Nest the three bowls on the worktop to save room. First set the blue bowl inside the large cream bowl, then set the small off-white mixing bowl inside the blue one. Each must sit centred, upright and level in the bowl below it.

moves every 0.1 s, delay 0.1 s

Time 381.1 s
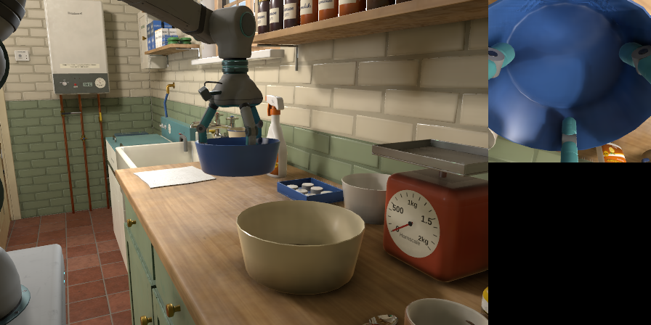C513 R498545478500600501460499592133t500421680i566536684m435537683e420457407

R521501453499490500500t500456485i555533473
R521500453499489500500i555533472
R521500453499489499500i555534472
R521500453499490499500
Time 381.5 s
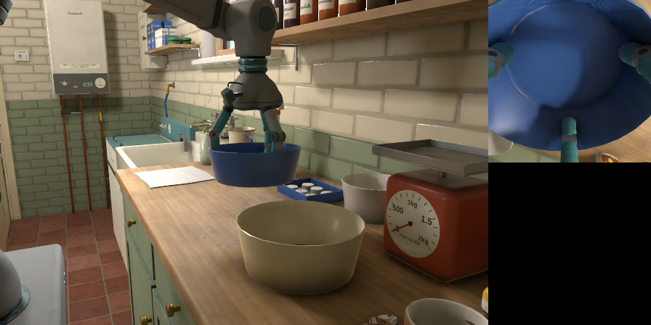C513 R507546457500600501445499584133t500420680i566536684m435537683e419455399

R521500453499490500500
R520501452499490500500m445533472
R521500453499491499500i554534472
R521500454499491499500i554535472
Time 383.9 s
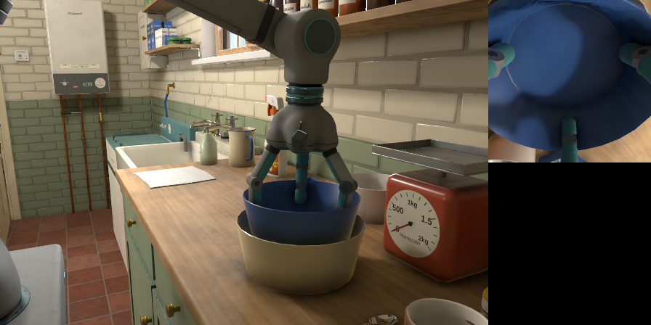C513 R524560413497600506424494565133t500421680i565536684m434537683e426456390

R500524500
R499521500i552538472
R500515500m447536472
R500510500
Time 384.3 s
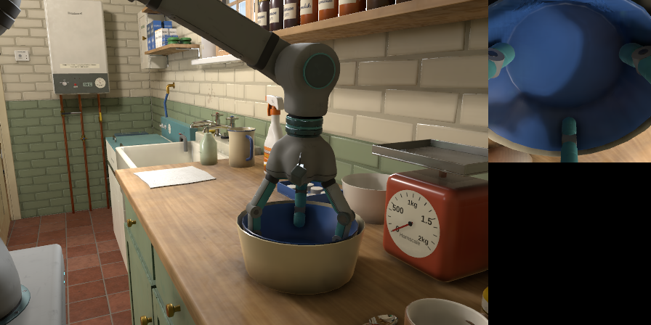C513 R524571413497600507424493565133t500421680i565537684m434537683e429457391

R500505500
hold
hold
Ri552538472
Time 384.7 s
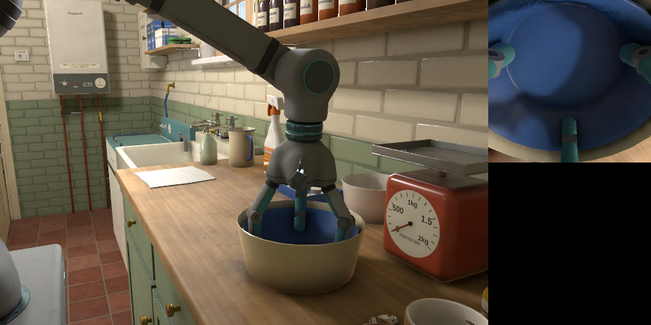C513 R524572413497600507424493565133t500421680i565537684m435537683e430458391

hold
Rt500463489i540530482m459528482
Rt500510500i490496498m511495498
Rt500525499
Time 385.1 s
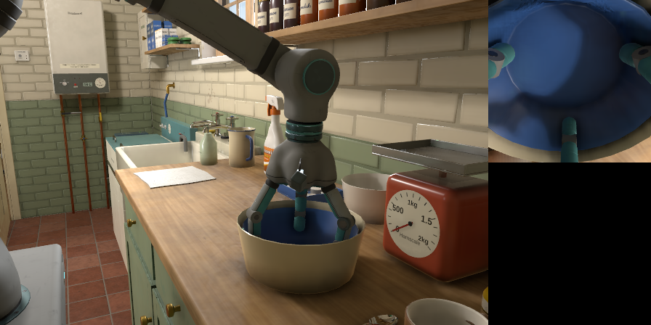C513 R524572413497600507424493565132t500421680i565537684m435537683e430458391

Ri493496499
Ri495497500m505497500
Ri498499500
R500500500
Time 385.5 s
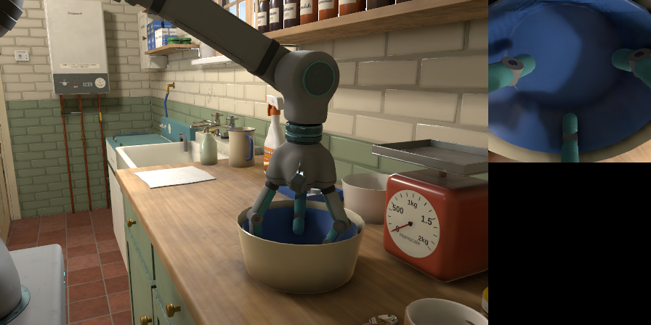C513 R524573413497600507424493565102t500445679i556532682m445532681e430458391

hold
hold
hold
R500488500t500503500i497498497m504497497
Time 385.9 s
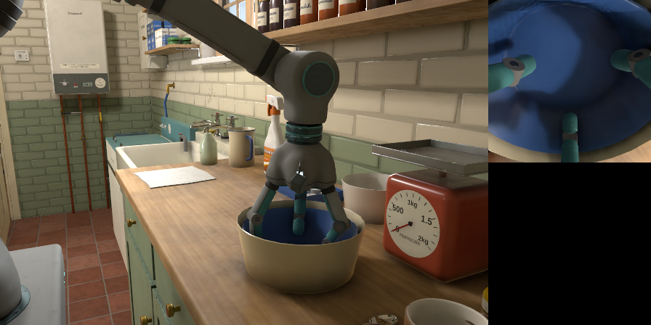C513 R524573413497600507424493565101t500446679i555532682m446532682e430458391

R500475500t500513500i489493497m512493497
R500463500501499499500i488493498m512492498
R500457502500497499500t500513499i489493499m511493499
R500454509500494496500t500512500i489493500m511494500
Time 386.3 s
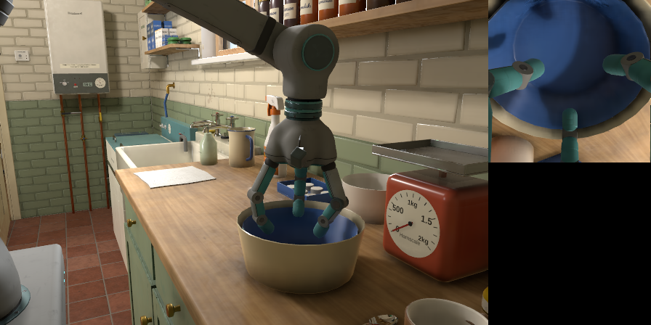C513 R524561414498600507423494564076t500458679i545526679m457525679e427456390

R499458518500490494500t500505500i489493500m511494500
R499470531500488492500t500505500i489494500m510494500
R500485542499487492500t500504499i496498499m503498499
R502494544499486491500t500515494i486492493m514492493
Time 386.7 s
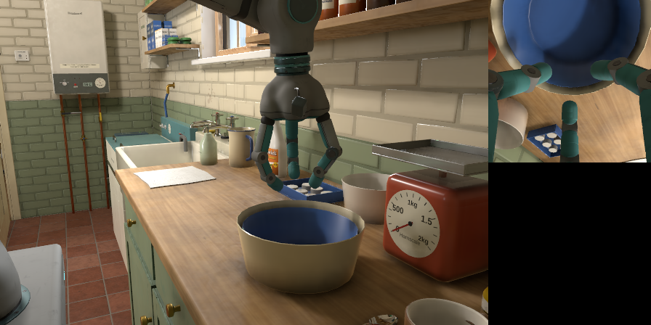C513 R524545424507600507414503552051t500466679i532519679m469518679e419453389

R505498543499486490500t500503499i496497499m504498499
R510500541499486490500t500508497i486492495m514492495
R515501539498486491500t500493504i503502504m497502504
R520501535498486490500t500501500i497499499m502499499
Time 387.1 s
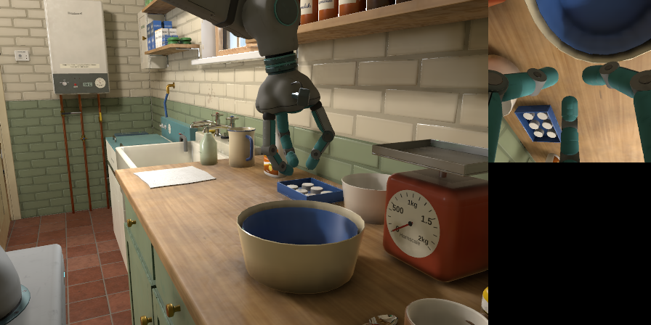C513 R528544443520598507407517532029t500476676i522512675m479512675e418454393

R524502532498486490500t500493503i506504504m493504504
R527504532497486490500t500496501i504502502
R528508532496487490500
R529512532496487490500
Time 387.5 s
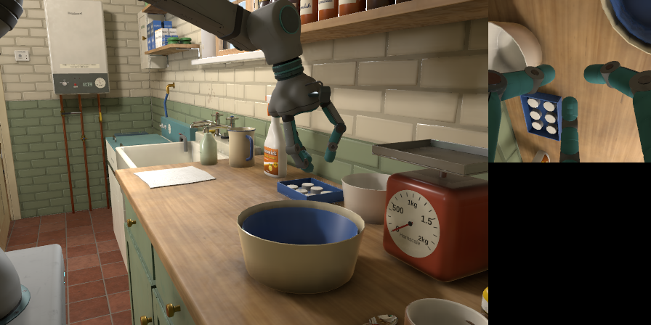C513 R540545458532595507405531510042t500469679i526515679m473515679e425457400

R530515532497488490500
R528516530497490491500
R524514526497492492500
R518511519498494494500
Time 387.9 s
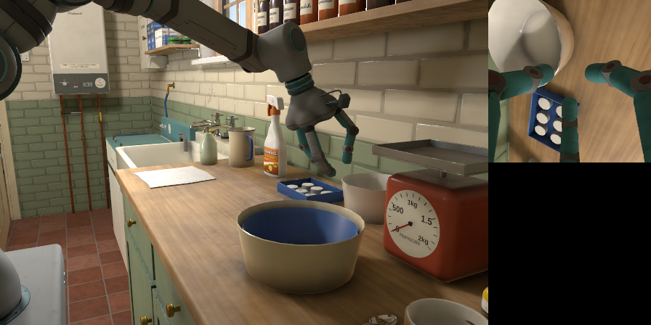C513 R552552471542590507410543491043t500468679i527516679m473516679e433463410

R513508513499496496500
R507504507
hold
hold
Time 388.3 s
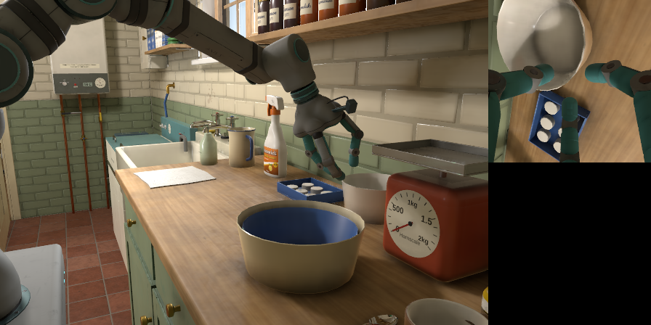C513 R557554476546589507412546486043t500468679i527516679m473516679e437468414

hold
R502506499t500505500i495497500m505497500
R504513499
R504517499t500505500i495497500m505497500
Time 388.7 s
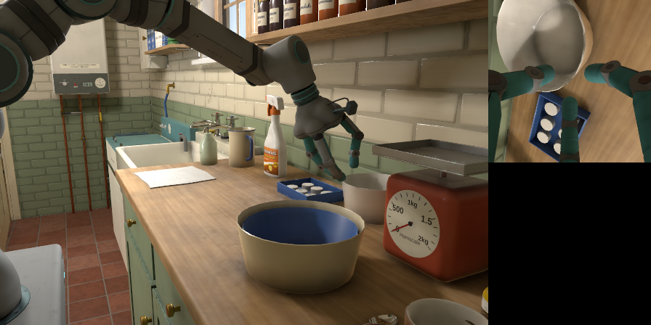C513 R558556476546589507413547486039t500471679i525515679m475515679e437468414

R504517500t500505500i495497500m505497500
R503516500t500502499i496498498m504498498
R503514500t500510496i487492493m513492493
R502510500t500503499i495497498m505497498
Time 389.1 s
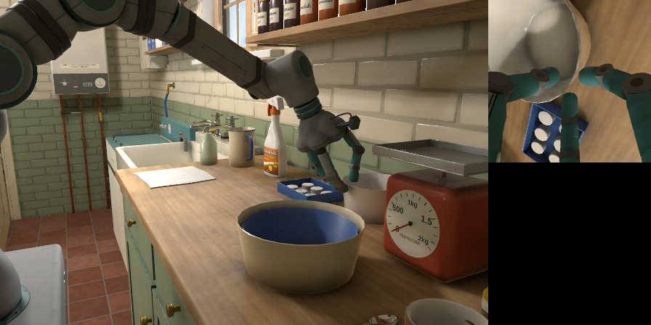C513 R559564476546589507413547486026t500476678i519511678m481511678e440470416

R502507500t500508497i490495495m510494495
Rt500495502i506504503m494503503
Rt500496503i506504504m493504504
Rt500496503
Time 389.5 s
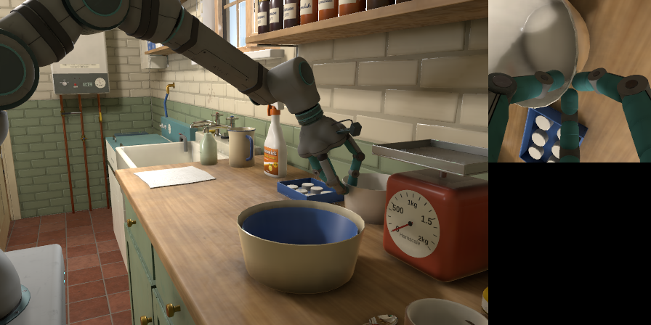C513 R560566476546588507413547486015t500480677i514508676m486508676e441471416

Rm497502502
Rt500506500i497498500m504498500
Ri496497500
Rt500506500i496497500m505497500
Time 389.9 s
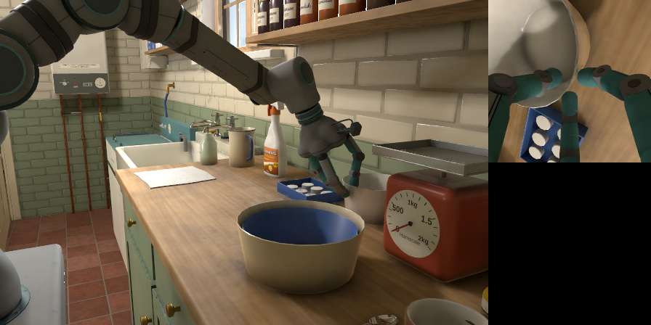C513 R560566476546588507413547486020t500481679i517510679m482510679e441471416

Rt500506500i496497500m504497500
Rt500505500i495497500m504497500
Rt500506500i495497500m505497500
R500500500t500506500i495497500m501500500
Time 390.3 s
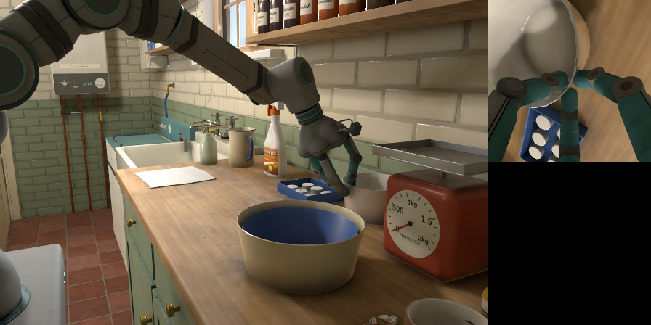C513 R560566476546588507413547486008t500488679i513507679m487507679e441471416

Rt500502499i497498498m503498498
Rt500505496i492495495m508495495
Rt500509494i488492491m512492492
R500499500t500511493i488492491m512492492
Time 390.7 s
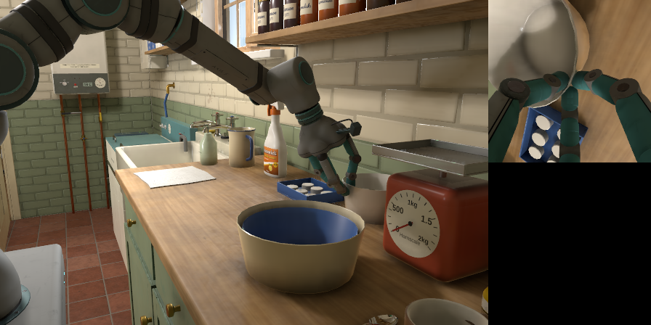C513 R560566476546589507413547486003t500489679i510506679m490506678e441471416

R498493500i490492493m510493493
R496485499i492492494m509493494
R494475499m508493494
R491469498500500499500i493491494
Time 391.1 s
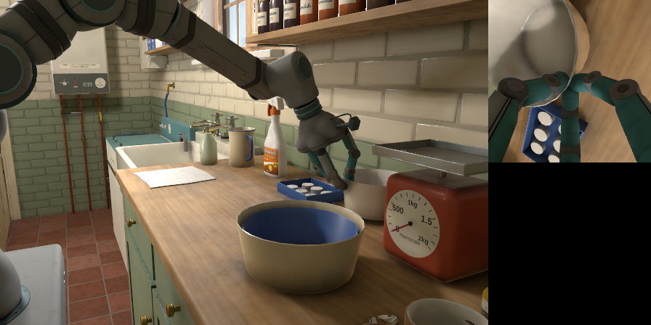C513 R559562476546589507412546487001t500489679i508506677m492506677e440470416

R485462497i491493493m510493493
R479459494
R473461490500501500500
R467467487
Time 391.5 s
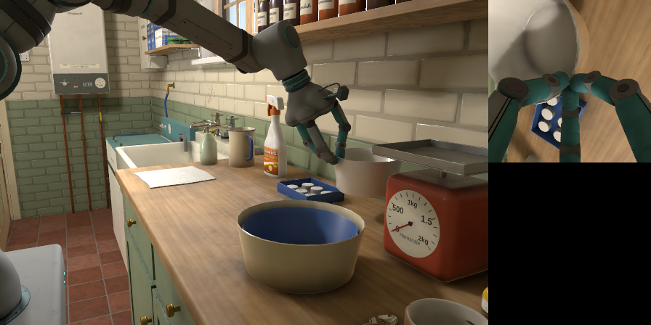C513 R551546474547588508413547487001t500488679i507506677m492506677e432463410

R462475484499502500500
R458482481499503500500
R455491479
R455497478500502501500
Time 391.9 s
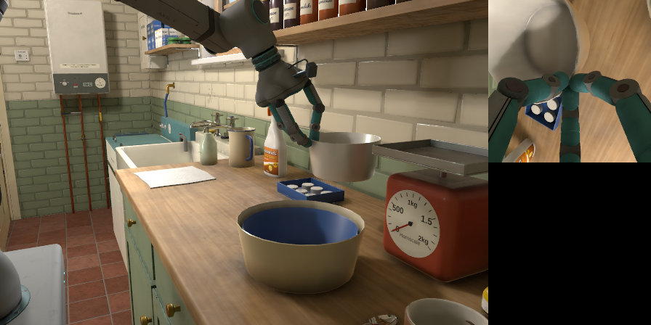C513 R534536467547588506413548489001t500488679i507506677m492506677e418455400

R456500476500503501500
R457500474499503501500
R461501468499503500500
R467502463
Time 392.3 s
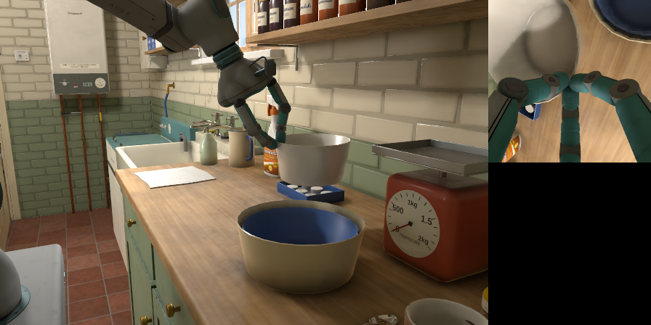C513 R514535456547588504412548492001t500488679i507506677m492506677e403452385

R476501457500502501500
R485502453500503501500
R492502451499503500500
R497502451
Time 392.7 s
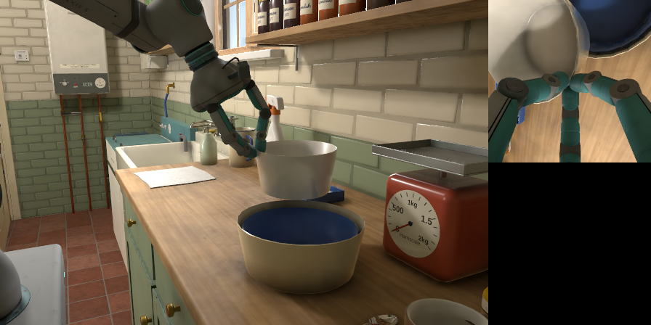C513 R505536437548588503412548496001t500488679i507506677m492506677e390452370

R500502455499502500500
R501501460
R501501469499502500500
R501501479
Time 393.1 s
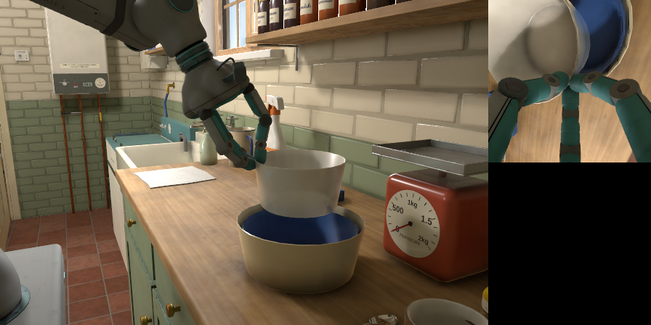C513 R504537418547588502412547497001t500488679i507506677m492506677e380454364

R501500489
hold
hold
hold
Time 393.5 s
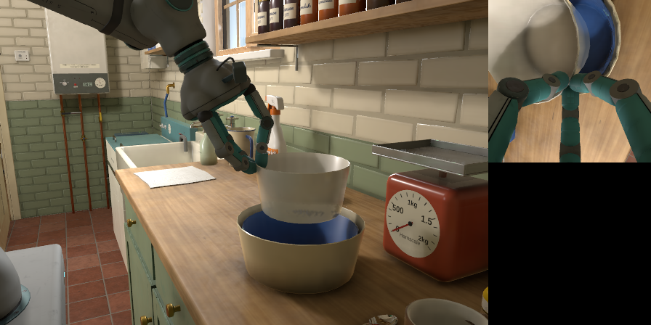C513 R504537414547588501412547498001t500488679i507506677m492506677e377455364

R499509500e501497500
R498519500500500499500
R498523501
R499522500
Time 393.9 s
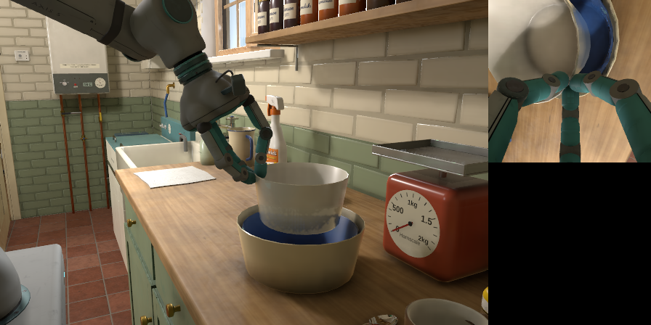C513 R504543414547588501412547498001t500488679i507506677m492506677e378454365

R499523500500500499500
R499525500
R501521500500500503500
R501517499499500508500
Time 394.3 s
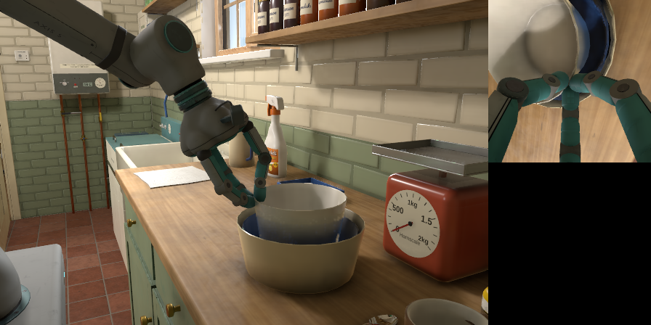C513 R504554414547588500412547498001t500488679i507506677m492506677e380454366

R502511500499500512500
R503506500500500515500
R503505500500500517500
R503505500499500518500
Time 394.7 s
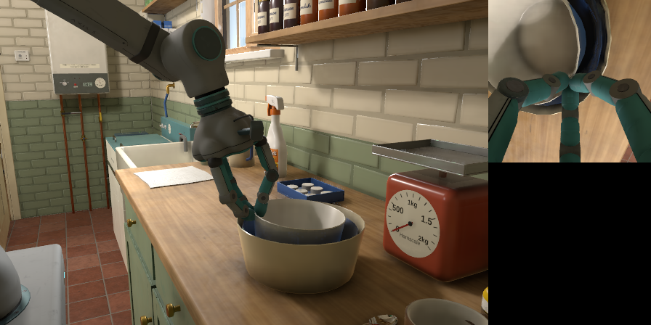C513 R504559414529596500404529498000t500489679i507506676m493506676e390452374

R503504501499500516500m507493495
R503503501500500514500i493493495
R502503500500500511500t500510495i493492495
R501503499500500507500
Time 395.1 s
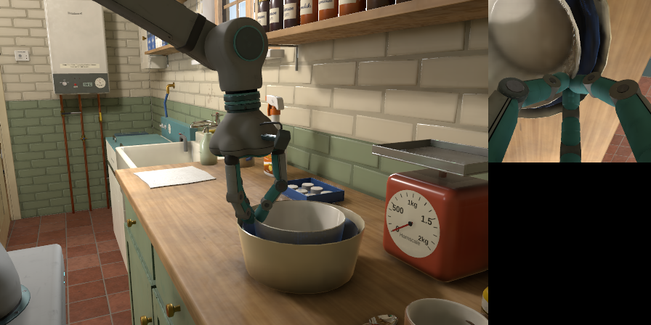C513 R505561414506600500400506497000t500490678i506506676m494506677e404451382

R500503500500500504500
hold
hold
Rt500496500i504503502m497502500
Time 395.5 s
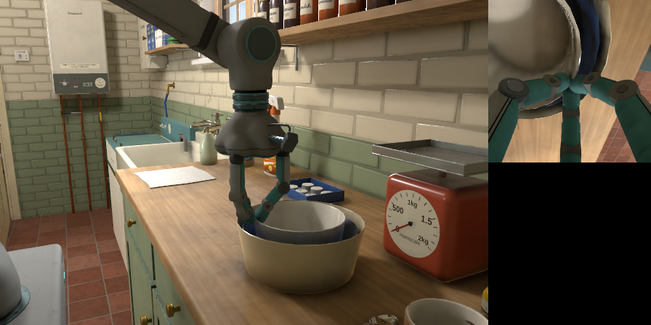C513 R505561414501600500400501497000t500490678i506506677m494506677e408451384

hold
Rt500496500
Rt500496500i503502501
Rt500495500i502501500
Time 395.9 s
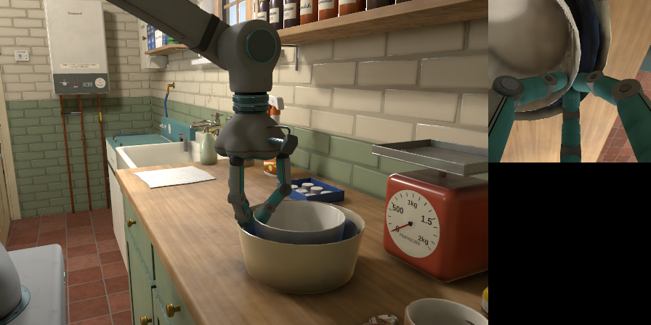C513 R504561414501600500400501497006t500485678i509509678m491508677e409451385

Ri502500500m501499500
Rt500495500
Rt500495500
Rt500495500i499500500
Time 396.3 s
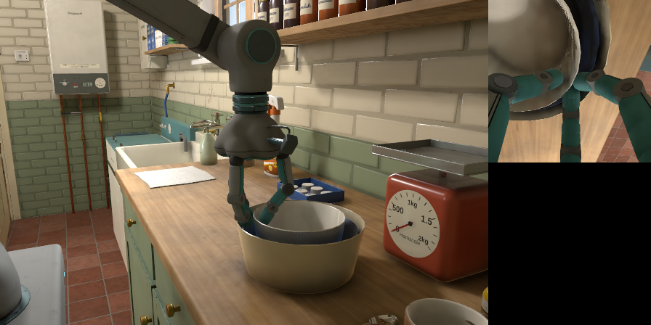C513 R504561414501600500400501497010t500479678i511509678m491507677e408451385

Rt500495500
Rt500495500
Rt500495500i499500500
R500499500i498500500
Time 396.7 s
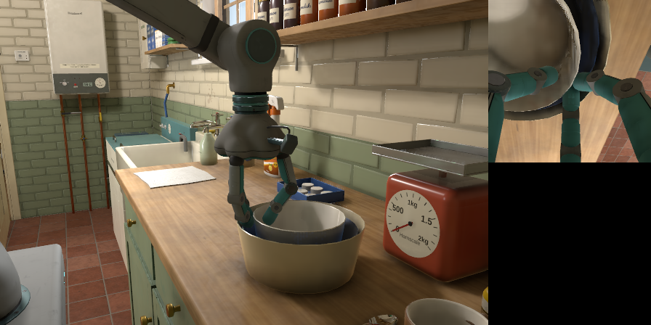C513 R504561414501600500400501497014t500473678i510509678m491507677e408451385

R497492499500500498500
R494483499500500497500t500499500i499499500m499500500
R492474500500500495500t500499500i501498500m499499501
R490471500500500494500
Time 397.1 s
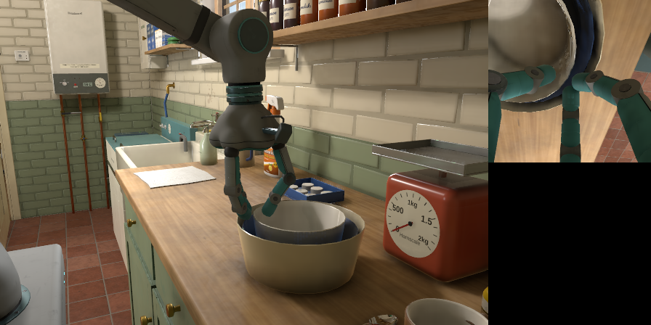C513 R503556414505600500400505497016t500470678i509508678m491507677e405451383

R493480499500500496500t500499501m500499501
R498493499m499500501
Ri500499501
R500500500500500500500
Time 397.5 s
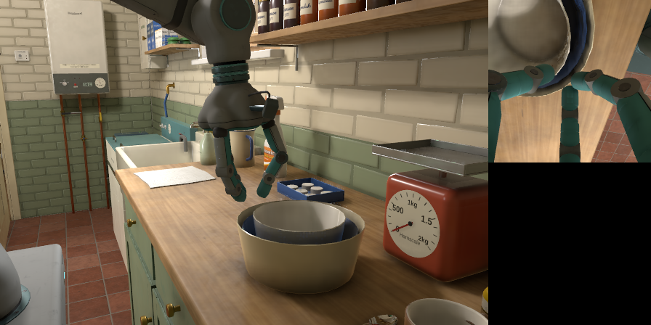C513 R501549413510600500401510497017t500469679i510507678m490506678e397450379

hold
R499497500500500499500t500504500i513507500m487507501
R495485500500500496500t500492500i523513500m477513501
R491472500500500491500t500479500i532518500m469518500
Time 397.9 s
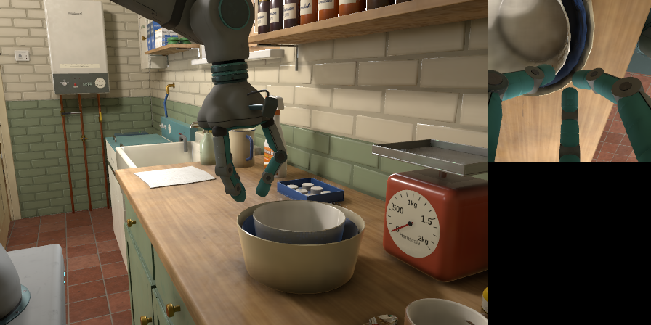C513 R500548413511599500401511497024t500471679i516509679m484510679e396450378

R488465500501500488500t500469500i534520500m466519500
R487464500501500487500t500464500i535520500m465520500
R489467500501500488500t500463499i534520499m466520499
R490472500500500490500t500464499i534520499m466520499
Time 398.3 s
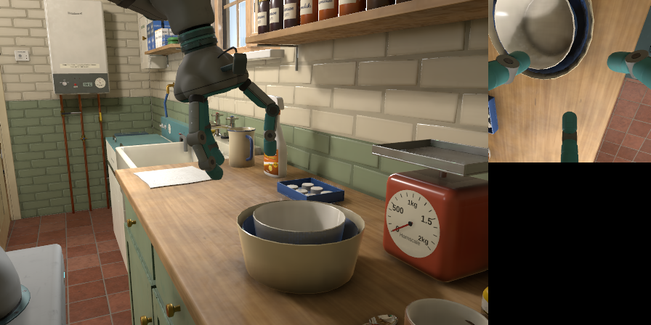C513 R496533414529596501404529498113t500432680i557533680m443533680e381452368

R492478500500500493500t500471500i529517499m471517499
R495483500500500496500t500480499
R498492500500500498500t500491500
R499498500t500496499i502501500
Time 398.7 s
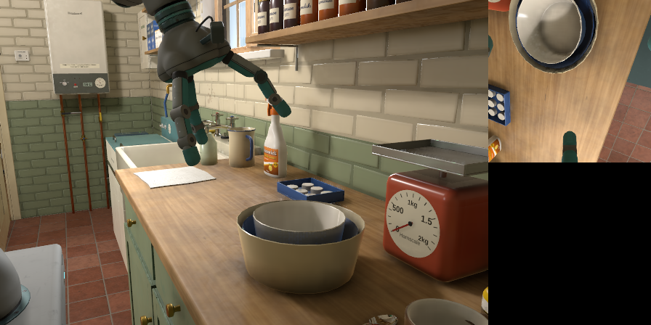C513 R493524414539592501408539498184t500396679i591553679m409553679e373455359

R500500500t500499500
hold
hold
hold
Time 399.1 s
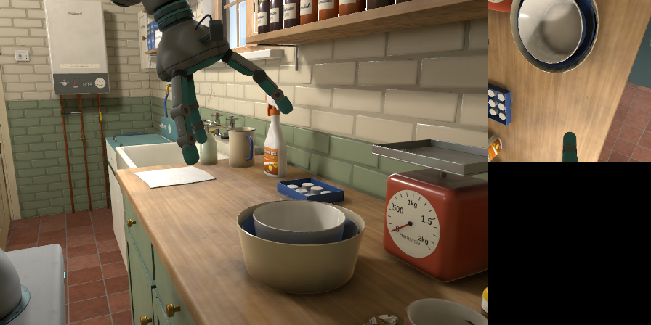C513 R493524414539592501408539498184t500394679i592553679m409553679e373456359

hold
hold
hold
hold
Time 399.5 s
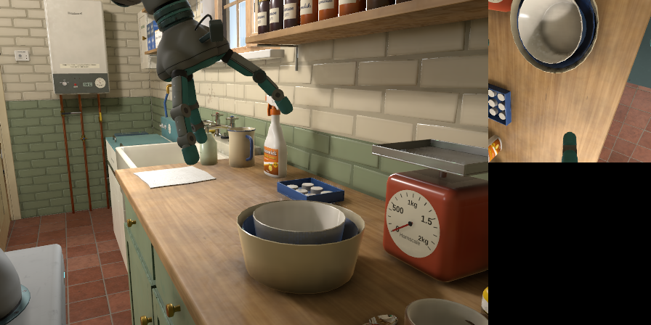C513 R493524414539592501408539498184t500394679i592553679m409553679e373456359

hold
hold
hold
hold
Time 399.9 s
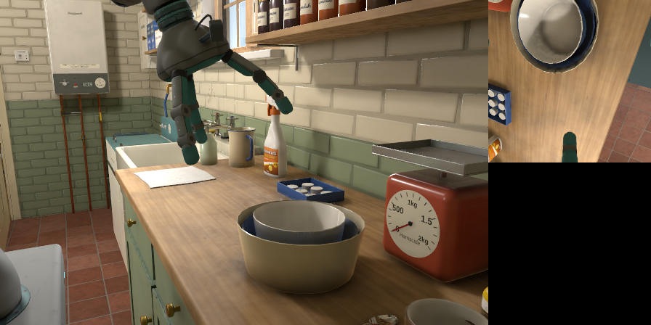C513 R493524414539592501408539498184t500394679i592553679m409553679e373456359

hold
hold
hold
hold
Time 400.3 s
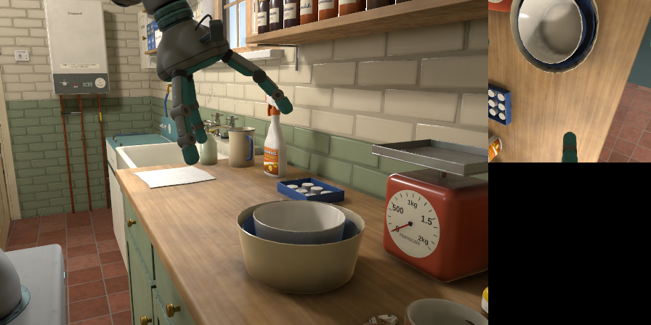C513 R493524414539592501408539498184t500394679i592553679m409553679e373456359

done
